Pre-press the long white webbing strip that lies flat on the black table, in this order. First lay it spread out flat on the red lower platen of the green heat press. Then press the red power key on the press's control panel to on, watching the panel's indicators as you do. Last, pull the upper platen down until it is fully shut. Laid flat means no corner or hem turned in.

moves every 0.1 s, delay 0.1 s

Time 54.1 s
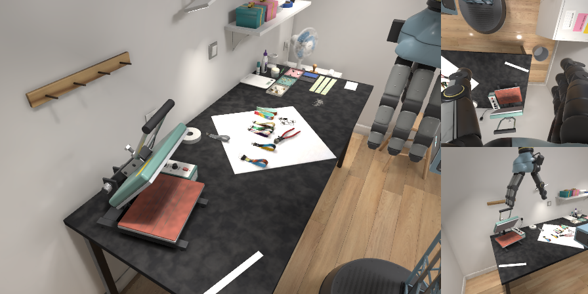C537 R580572364500600500448500415152t500408676i530590678m500590678r470590678e672459421

hold
Ri500503499r500503499
Ri500513494r500513494
Ri500520490r500520490
Ri500528482r500528482
Ri500522485r500522485
Ri500515489r500515489
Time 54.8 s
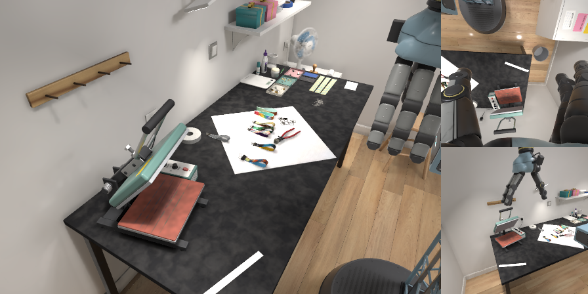C537 R580572364500600500448500415152t500407676i530614666m500590678r470614666e672459421

Ri500507494r500507494
hold
hold
R498506502t500504500m500497500
R494516506500501500500t500507500m500493500
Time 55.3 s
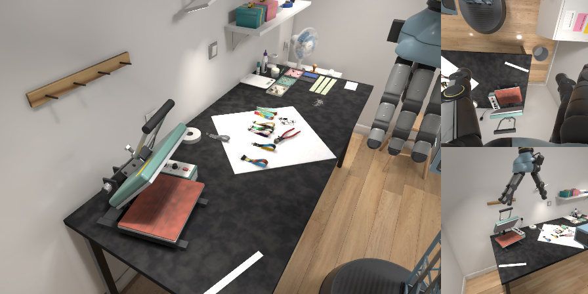C537 R580573365500600500448500415152t500408676i530621661m500590678r470621661e672459421

R489530510500503500500t500510500m500490500
R484543514500504500500t500511500m500490500
R482550516500504500500t500510499m500490499
R481552518500504500500t500508499m500489499
R482551517500504501500t500506499m500489499
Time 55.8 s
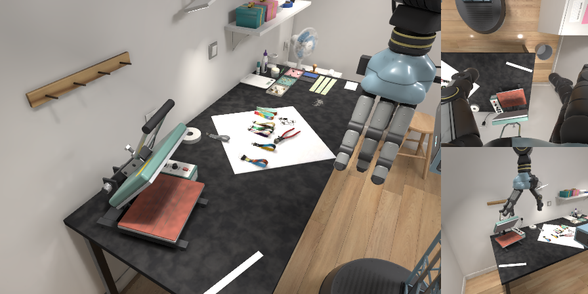C537 R573591371501600501443501417129t500422676i530620661m500575678r470620661e663461417

R482551518500504501500t500506500m500490500
R481551517499504501500t500507500m500490500
R481551518499504501500t500508500m500489500
R481552518500504501500t500508500m500488500
R482551518500504501500t500509500m500488500e460519486
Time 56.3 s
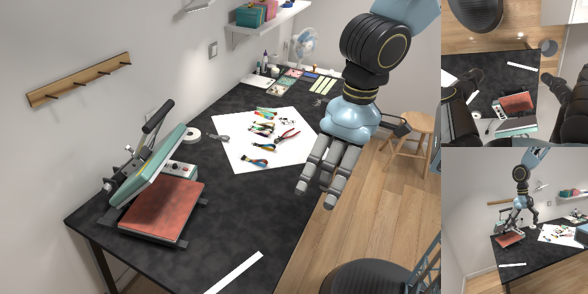C537 R563620380501600500437501422101t500432676i530620661m500557678r470620661e640468409

R482551517500504501500t500509500m500488500
R481551517500504501500t500509500m500488500
R480551517500504501500t500509500m500488500
R480551518500504501500t500509500m500488500
R481551517500504501500t500509500m500489500
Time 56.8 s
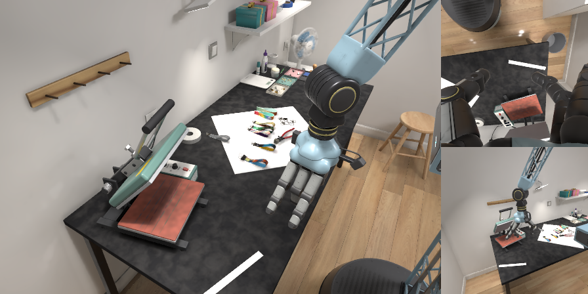C537 R554646389501600500432501427071t500444676i530620661m500539678r470620661e617481405

R482552517500504501500t500509500m500495500
R481551518500504502500t500510500m500496500
R481551518499504502500t500512500
R481551517499504501500t500512500
R482552517500504501500t500508500m500500501
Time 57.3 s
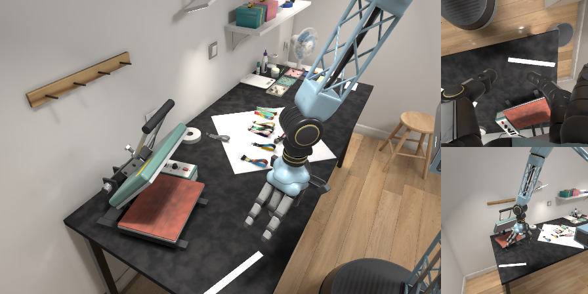C537 R545670397501600500427500432052t500457676i530620661m500532678r470620661e600495405

R482552516500504501500t500502499i500503497m500494499r500503497
R483552515500503501500t500501500i500504496m500499500r500504496e466543504
R484552515500502501500t500504500e468545505
R485553514500502501500t500503500m500498500e469546507
R486554512t500507499i500502499m500492498r500502499e471547509
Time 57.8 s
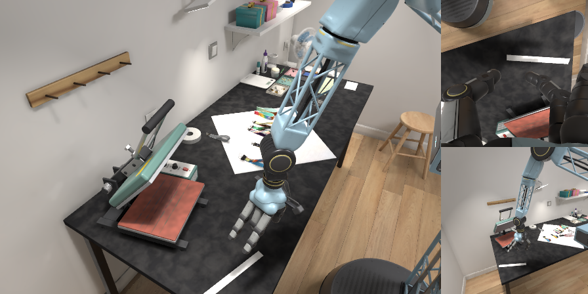C537 R536699406501600500423501436043t500464676i530620661m500530678r470620661e578521409

R487555512t500502500i500505495m500502500r500505495e474548507
R489551511i500505496m500504501r500505496
R491544509
R492534507
R495526506
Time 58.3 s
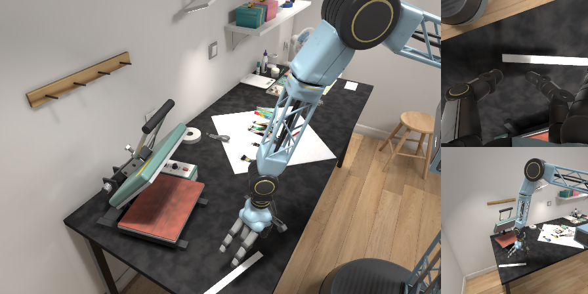C537 R531722410501600500423501437042t500466676i530625657m500531678r470625657e569540412

R497515503
R499506501
hold
hold
R500500500
R500502500
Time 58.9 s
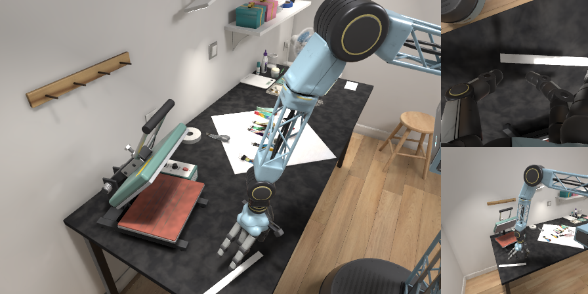C537 R530727412500600500423500436042t500466676i530625657m500531678r470625657e566547413

R502511499
R503522498
R504531498
R503533499500500501500
R503529499
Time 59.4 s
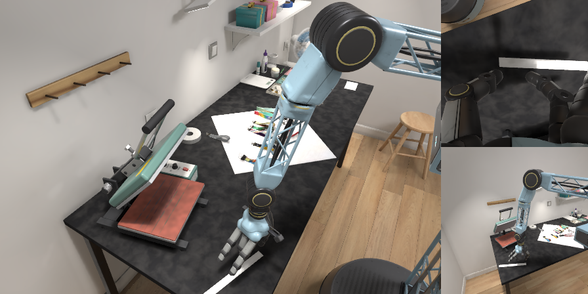C537 R531737411501600500423501436042t500466676i530625657m500531678r470625657e564557413

R501522500
R500515500
R500509500
R500504500
hold
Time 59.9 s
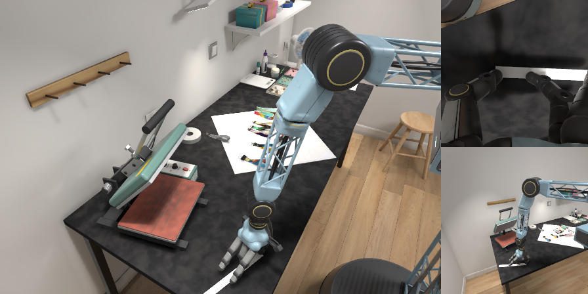C537 R531746411500600500423500436042t500466676i530625657m500531678r470625657e562564413

hold
Rt500502500m500498500
R501502500t500505500m500495500
R501503500
Rt500505500m500495500
Rt500505500m500495500
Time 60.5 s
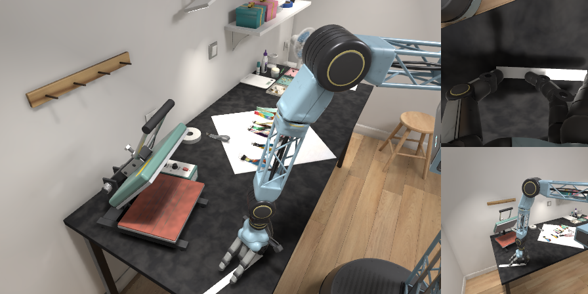C537 R531746411500600500423500436036t500469676i530625657m500528678r470625657e562564412

Rt500505500m500495500
Rm500495500
R500504500t500505500m500495500
Rm500495500
R501503500t500504500m500495500
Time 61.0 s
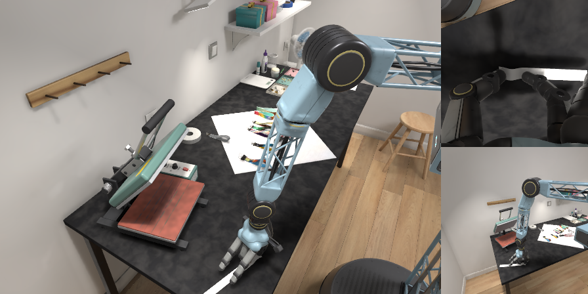C537 R531746411500600500423500436026t500473676i530625657m500523678r470625657e562564412

R501503500t500504500m500495500
Rt500504500m500495500
Rt500504500m500495500
Rt500504500m500495500
R501504500t500504500m500495500
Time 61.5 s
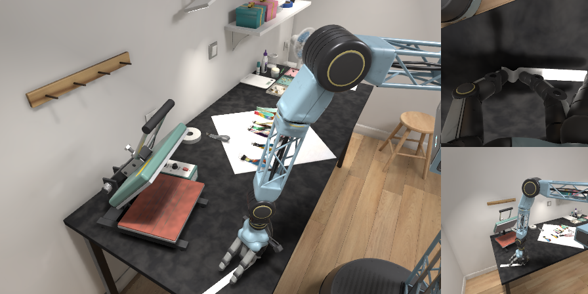C537 R531746411500600500423500436016t500478675i530625657m500517678r470625657e562564412

Rt500504500m500495500
Rt500504501m500495500
R500503500t500504501m500495500
Rt500499500m500495500
Rt500498500m500494500
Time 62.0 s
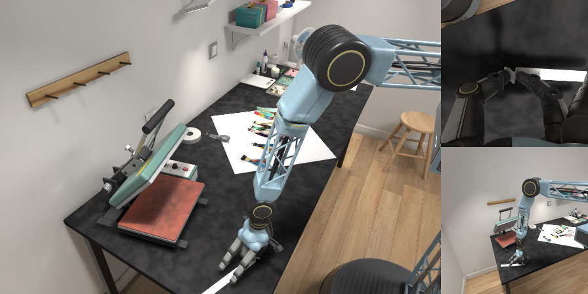C537 R531745411500600500423500436006t500482676i530625657m500512678r470625657e562564412

R501504500m500494500
Rm500494500
Rt500500501m500499499
R501503501t500504499i500498502m500494497r500498502
Rt500508498i500494505m500489495r500494505
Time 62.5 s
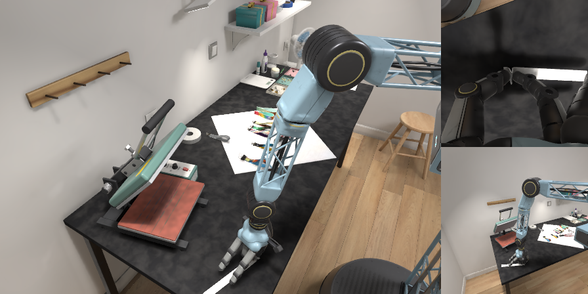C537 R531746411499600500423500436002t500481676i530625657m500506678r470625657e562564412

Rt500510496i500493506m500486493r500493506
Rt500509497i500493506r500493506
Ri500492506r500492506
R500503500i500492506r500492506
Ri500492506r500492506
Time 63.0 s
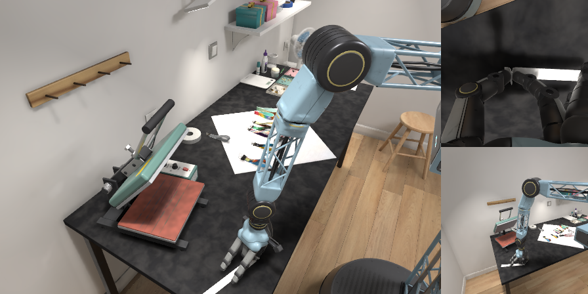C537 R531746411500600500423500436000t500482675i530616664m500505677r470616664e562564412

Ri500492505r500492505
hold
R500498499i500497502r500497502
R498490498i500496502r500496502
R496476497i500496502r500496502
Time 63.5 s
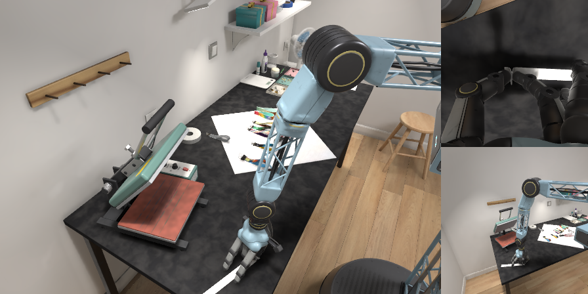C537 R531745411500600500423500436000t500482675i530606671m500505677r470606671e563563412

R494462495i500497501r500497501
R490453494500499501500i500497501r500497501
R486450493501497502500i500496502r500496502
R482450492502495503500i500495502r500495502
R480452492503493503500i500495502r500495502
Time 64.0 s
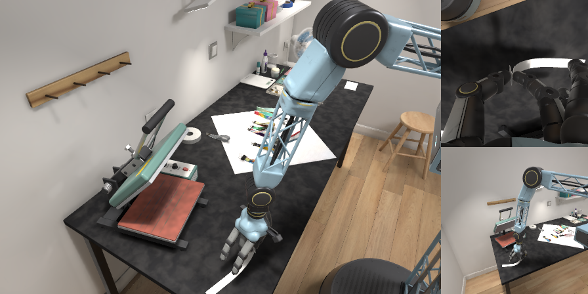C537 R527727408497600500424498435000t500482675i530600674m500505677r470600674e566548410

R477453492504492504500
R476453492504492505500i500498501r500498501
R476453492504492505500
R476453492504492505500
R475454492504492505500
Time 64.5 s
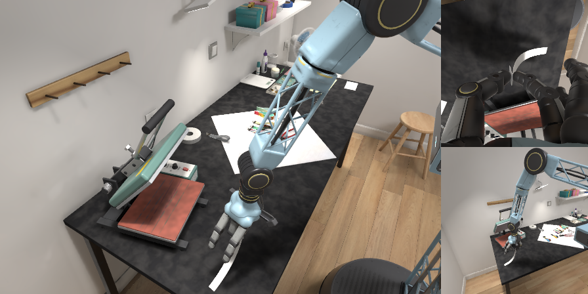C537 R515703404489599505433497425000t500482675i530595676m500505677r470595676e575530403

R474455493504491505500
R471457493504490506500
R467460495504490506500
R462465495505490507500e509491488
R458469496505489508500e506497489
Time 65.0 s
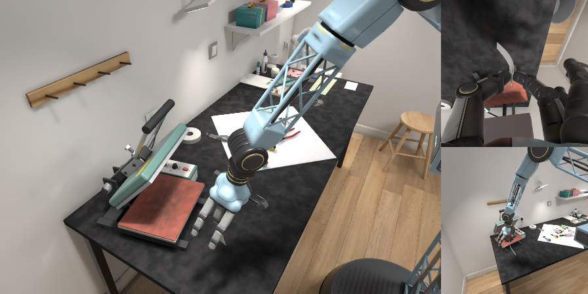C537 R499679400478597509448496414000t500482675i530595676m500505677r470595676e583517397

R457475497505488508500
R458479499505488507500
R463483500505490507500
R470486500504492506500
R481491499502495504500
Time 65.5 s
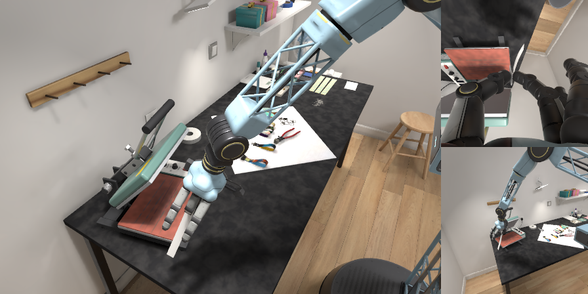C537 R480668400465593512465499406000t500482675i530595676m500505677r470595676e583518396

R491495501
hold
R501500500500500501500
R501500499
hold
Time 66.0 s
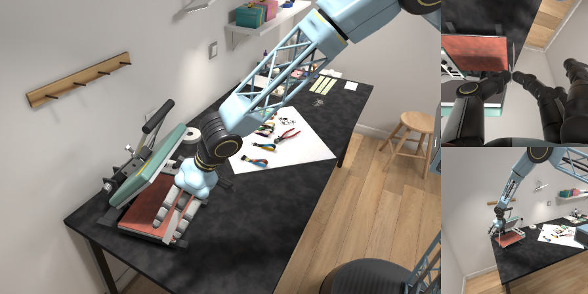C537 R475666399462592512469499405000t500482675i530595676m500505677r470595676e583519396

hold
R495511505
R490524511
R484538518501500500500
R482544523
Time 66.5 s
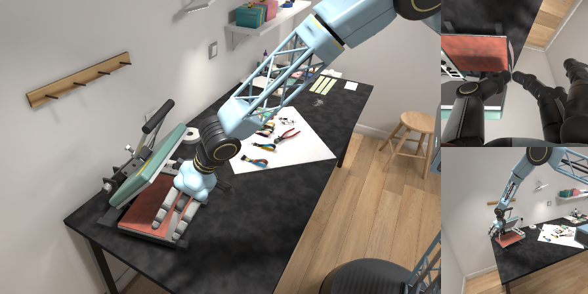C537 R472672402462592512469499405000t500482675i530595676m500505677r470595676e578526398

R485544529
R488541536
R493535544
R498530549
R501526551
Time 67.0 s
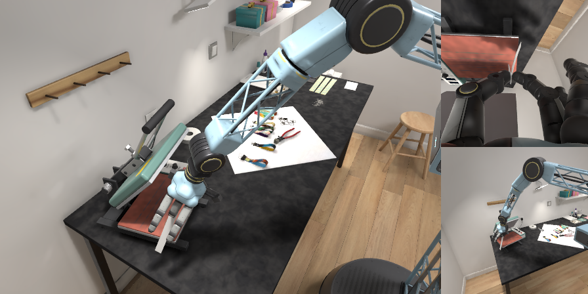C537 R466692419462592513469500405000t500482675i530595676m500505677r470595676e568542410

R501526551
R501526551
R501526552
R501525551
R502524552
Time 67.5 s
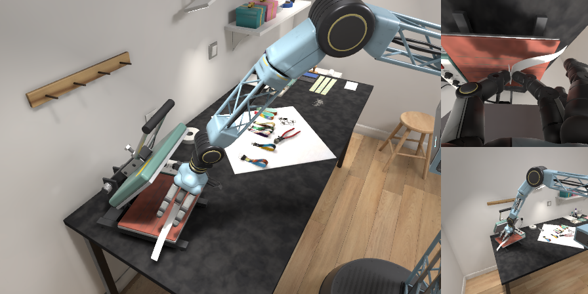C537 R466704442462591513469500405000t500482675i530595676m500505677r470595676e564550426

R503522552500498501500
R504520553500497501500
R504515547500496500500
R504511540500496500500
R503507528500497500500
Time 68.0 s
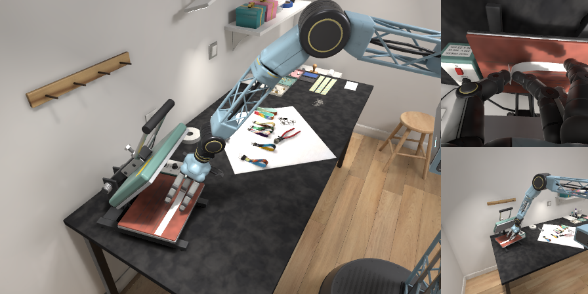C537 R467716470461591511473500404000t500482675i530595676m500505677r470595676e564560453

R503505520500498501500
R501502510
R501501504
hold
hold
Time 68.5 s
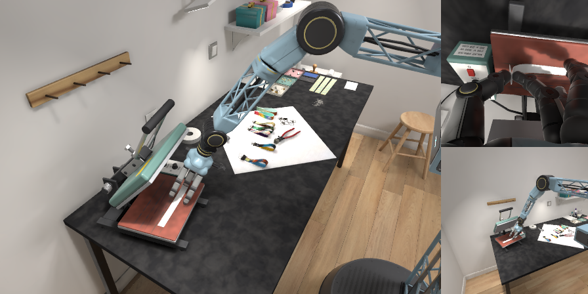C537 R468717477460591510475500403000t500482675i530595676m500505677r470595676e565561458

R499502498500499499500
R498503497
hold
hold
R500500500
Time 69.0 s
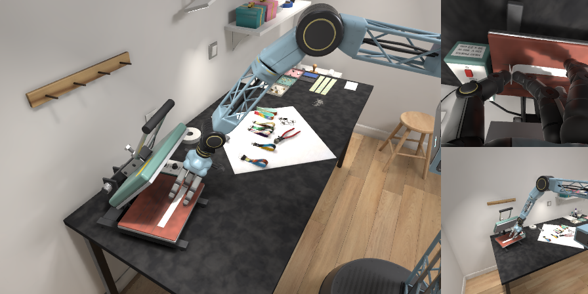C537 R468718476461592510476500403000t500482675i530595676m500505677r470595676e565563458

R500500500
hold
Rt500508497i500503499m500489494r500503499
Rt500502499i500514492m500500498r500514492
Rt500495500i500517491m500513500r500517491
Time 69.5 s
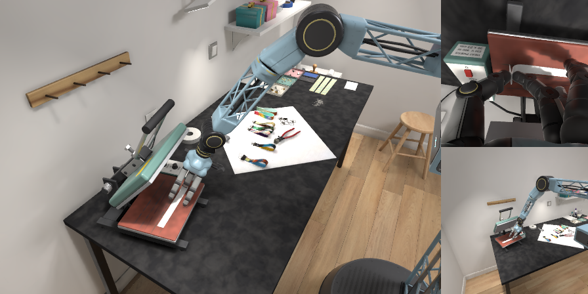C537 R468718476461591510476500403000t500482675i530595676m500505677r470595676e565563458

Rt500493501i500520487m500517501r500520487
Rt500492501i500518487m500518501r500518487
Rt500494501i500513490m500513501r500513489
Rt500497500m500504500
Rt500499500i500503497m500499500
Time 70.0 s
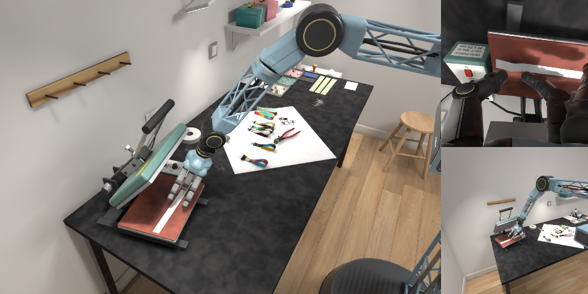C537 R468718476461591510476500403026t500475676i530622660m500524678r470621660e565563458

Rt500501500
Rr500501500
Rm500499500
hold
hold
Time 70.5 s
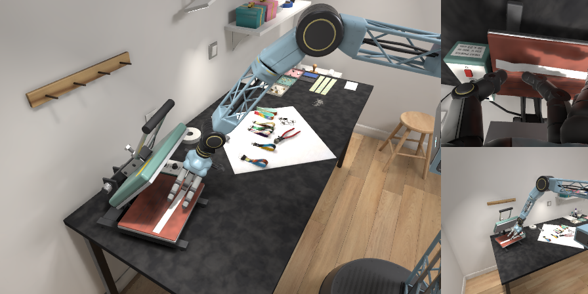C537 R468718476461591510476500403025t500475676i530624657m500523678r470626656e565563458

R504497505498501502500
R508494511497503503500
R512491521496506506500
R512491526494508508500
R508494533493510510500
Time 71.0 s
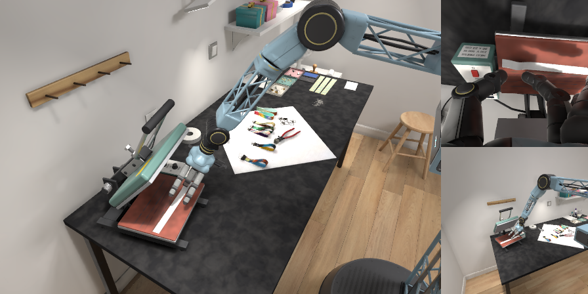C537 R470716480457590509472496404025t500475676i530625657m500523678r470625657e567559463

R502498537493511510500
R497502536494511509500
R491502533494510508500
R482501525496506506500
R475502519498503503500
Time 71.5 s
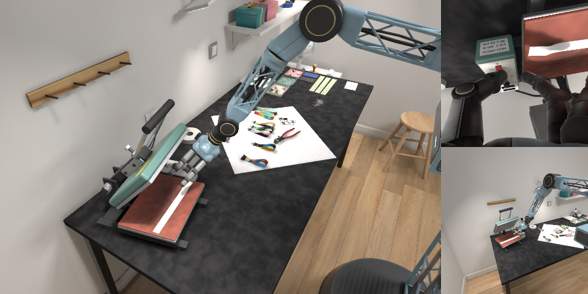C537 R470715498444583508456479413025t500475676i530625657m500523678r470625657e573563481

R475505510
R480509505500500501500
R489510503
R495509502
R498505500
